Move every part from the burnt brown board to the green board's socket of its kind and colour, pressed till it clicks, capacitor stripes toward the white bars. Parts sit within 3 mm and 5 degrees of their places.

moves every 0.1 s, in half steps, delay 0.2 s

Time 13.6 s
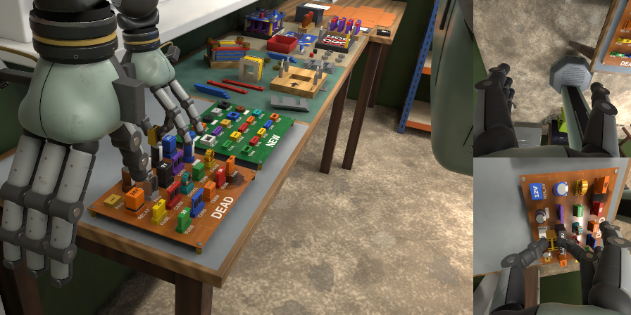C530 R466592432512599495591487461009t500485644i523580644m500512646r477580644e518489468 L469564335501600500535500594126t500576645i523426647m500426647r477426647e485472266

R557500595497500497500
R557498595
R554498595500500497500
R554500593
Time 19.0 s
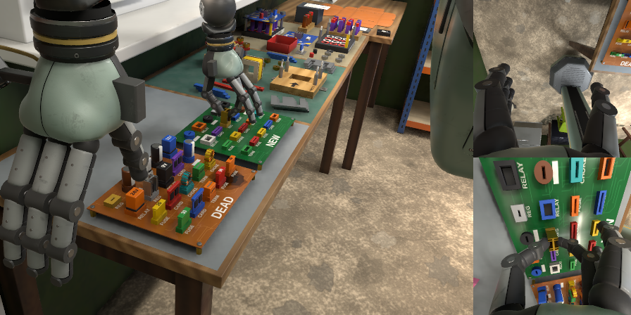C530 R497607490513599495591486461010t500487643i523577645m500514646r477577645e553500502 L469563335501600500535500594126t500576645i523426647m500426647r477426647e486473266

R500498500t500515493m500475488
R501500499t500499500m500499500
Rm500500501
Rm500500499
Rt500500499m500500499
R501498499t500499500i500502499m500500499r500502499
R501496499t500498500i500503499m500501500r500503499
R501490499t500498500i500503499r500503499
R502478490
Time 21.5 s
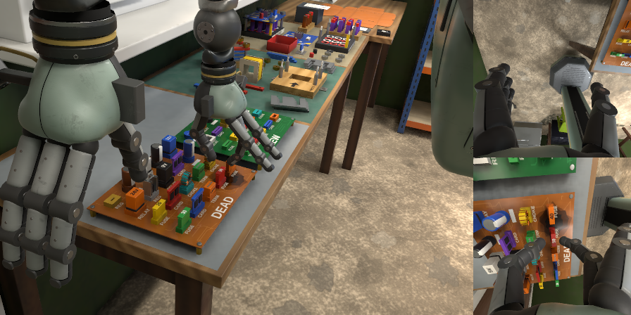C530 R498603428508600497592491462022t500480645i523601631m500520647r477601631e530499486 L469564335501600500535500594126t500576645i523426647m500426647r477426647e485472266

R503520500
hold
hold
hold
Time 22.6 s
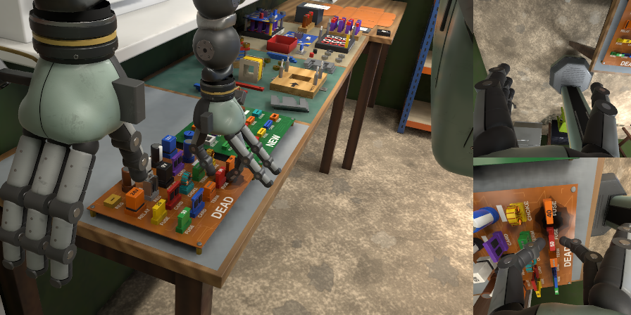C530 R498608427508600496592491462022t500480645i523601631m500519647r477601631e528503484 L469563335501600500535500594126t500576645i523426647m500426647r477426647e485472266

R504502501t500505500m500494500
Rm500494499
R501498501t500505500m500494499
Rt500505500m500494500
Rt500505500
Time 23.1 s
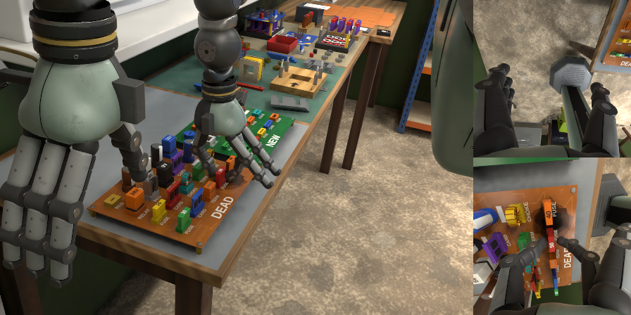C530 R498609427508600497592492462014t500483645i523600631m500515647r477600631e528504484 L469563335501600500535500594126t500576645i523426647m500426647r477426647e485472266

Rt500505500m500495500
Rt500499500m500494500
Rt500506497i500502498m500489495r500502498
Rt500520490i500499500m500471482r500499500
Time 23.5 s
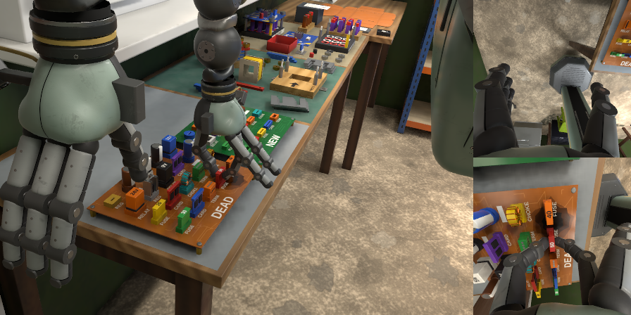C530 R498609427508600497592492462005t500488645i523600631m500510647r477600632e528504484 L469564335501600500535500594126t500576645i523426647m500426647r477426647e485472266

Rt500531481i500497503m500458466r500497503
Rt500533478i500495504m500456462r500495504
Ri500495504m500455462r500495504
R501492501t500532479i500495504r500495504
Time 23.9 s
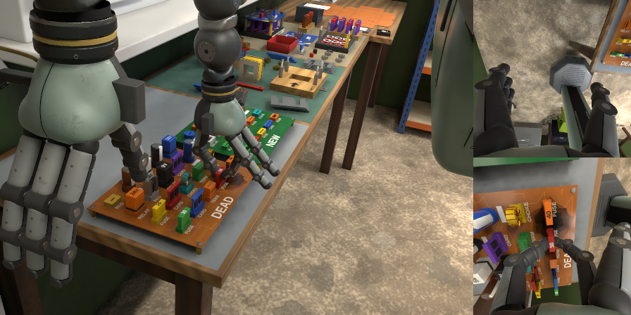C530 R498609427508600497592492462000t500489644i523597634m500507646r477597634e528504484 L469564335501600500535500594126t500576645i523426647m500426647r477426647e485472266

R501486501i500495503r500495503
R500480500
R501472499i500497502r500497502
R501466499i500495503r500495503
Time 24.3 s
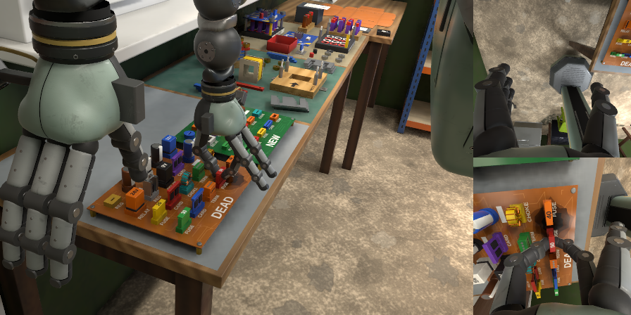C530 R498609427508600497592491462000t500490644i523592638m500507646r477592638e528504484 L469564335501600500535500594126t500576645i523426647m500426647r477426647e486472266

R504472501
R507472516
R514470531i500497501r500497501
R523474555
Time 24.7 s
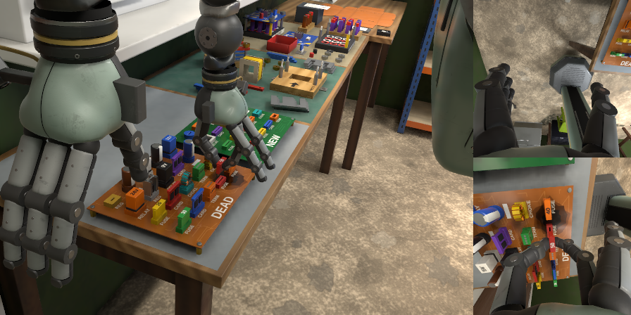C530 R498603427507600497592492462000t500490644i523586642m500507646r477586642e529500485 L469563335501600500535500594126t500576645i523426647m500426647r477426647e485472266

R533482577499500499500t500531480i500497501r500497501
R539490591497500494500i500496502r500496502e570488552
R540496592497500494500
R537500592497500494500
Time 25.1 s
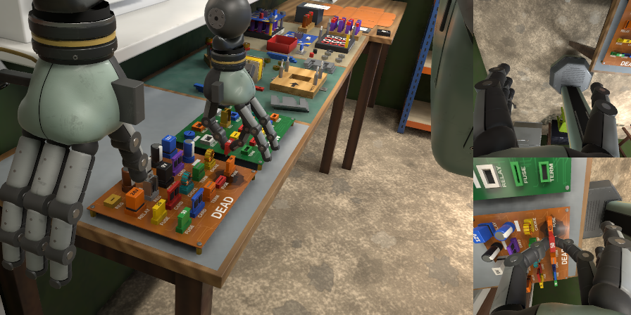C530 R502598438508600497592492462000t500490644i523582643m500507646r477582643e539497493 L469564335501600500535499594126t500576645i523426647m500426647r477426647e485472266

R538502591
R536508585499500496500
R532516573
R523528553
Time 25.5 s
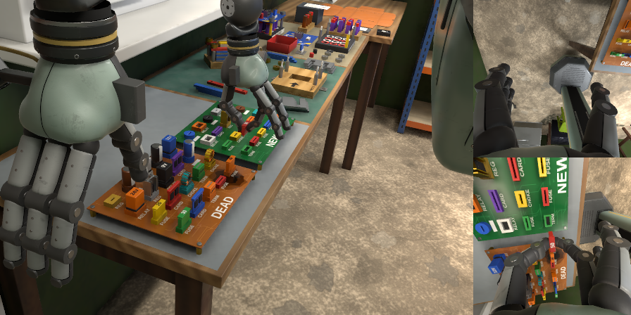C530 R510598458512599494592487462000t500490644i523579645m500507646r477579645e555497503 L469564335501600500535500594126t500576645i523426647m500426647r477426647e485472266

R515532533501500499500e511512506
R508528514e499508501
R503520503e494508500
R501510499e493504499
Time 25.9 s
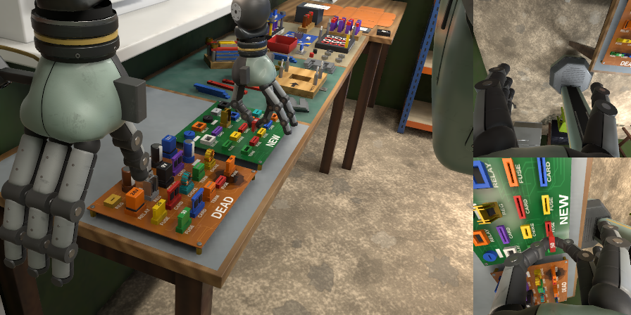C530 R515603470513599494591485462000t500490644i523579645m500507646r477579645e563500506 L469563335501600500535500594126t500576645i523426647m500426647r477426647e485472266

hold
hold
hold
hold
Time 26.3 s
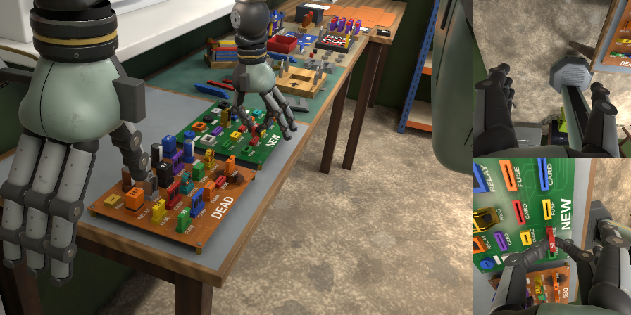C530 R515606471513599494591485462000t500490644i523579645m500507646r477579645e562500506 L469563335501600500535500594126t500576645i523426647m500426647r477426647e485472266

hold
R500498497
hold
hold
R501498499
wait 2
R501500501499500501500
R501502501
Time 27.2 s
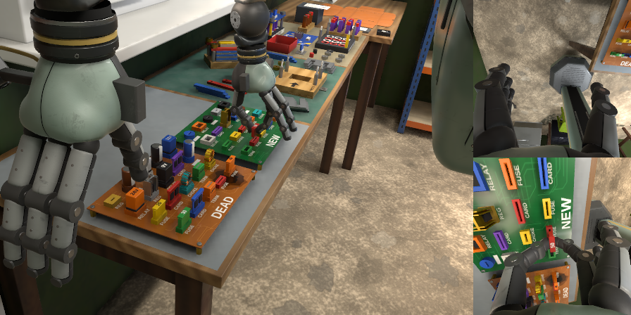C530 R515606470514599494591485462000t500490644i523579645m500507646r477579645e562500506 L469563335501600500535500594126t500576645i523426647m500426647r477426647e485472266

R503506500499502501500
R503510500
R501510501
R500510500
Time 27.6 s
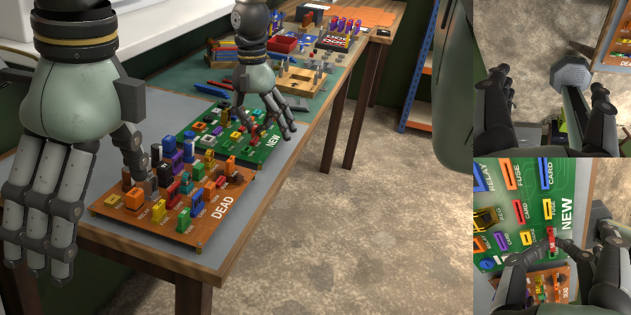C530 R515607470513599493591486462000t500490644i523579645m500507646r477579645e562501506 L469563335501600500535500594126t500576645i523426647m500426647r477426647e485472266

R499516501
R497520503
R497524503
R497526503
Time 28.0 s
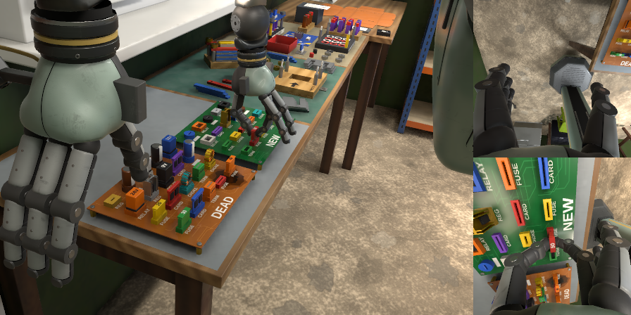C530 R514608471513599493591486462000t500491643i523579645m500508646r477579645e562502506 L469563335501600500535500594126t500576645i523426647m500426647r477426647e485472266

R497526503
R499522501
hold
hold
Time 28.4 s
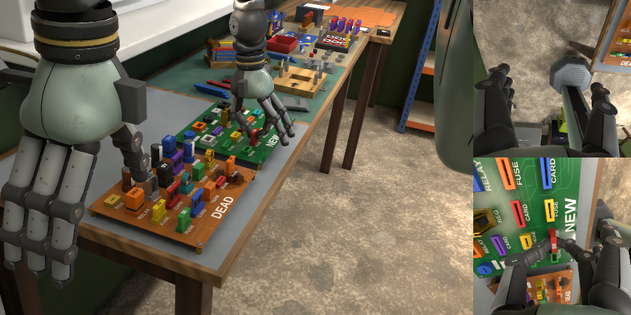C530 R514610471513599493591485462000t500493642i523579645m500510646r477579645e561503506 L469563335501600500535500594126t500576645i523426647m500426647r477426647e485472267

R501512501
R501504501
R501500501
R503496500
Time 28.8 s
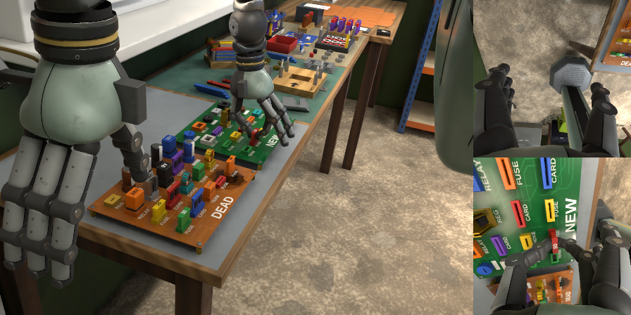C530 R514610471513599493591485462000t500494642i523579645m500511646r477579645e561503506 L469564335501600500535500594126t500576645i523426647m500426647r477426647e485472267

hold
hold
R501496499501500504500
R501496499504500507500
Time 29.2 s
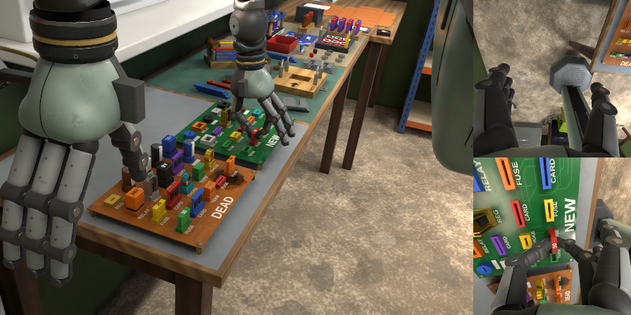C530 R514609471513599493591485462000t500493642i523579645m500510646r477579645e562503506 L469563335501600500535500594126t500576645i523426647m500426647r477426647e485472266

R501494499
hold
R500494500
hold
